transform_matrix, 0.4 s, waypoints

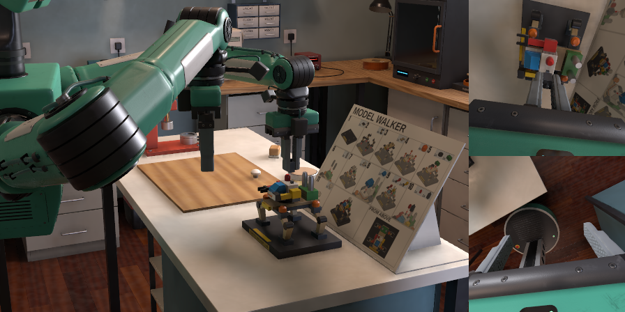R 398 -299 1110, 0 0 -100, -14 -99 0, 110. L 643 5 982, -1 -1 -100, 98 18 -1, 13. Base. Camera 215 -1369 1425, 20 94 -28, 98 -21 -1
right matrix: 0.990 -0.141 0.000 0.398 -0.141 -0.990 0.004 -0.299 0.000 -0.004 -1.000 1.110; gripper: 0.110
left matrix: -0.178 0.984 -0.006 0.643 0.984 0.178 -0.007 0.005 -0.005 -0.007 -1.000 0.982; gripper: 0.013
base: 0.000 0.000 0.000

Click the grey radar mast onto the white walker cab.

left matrix: -0.177 0.984 -0.003 0.645 0.984 0.177 -0.008 0.001 -0.007 -0.004 -1.000 0.967; gripper: 0.000
base: 0.000 0.000 -0.001
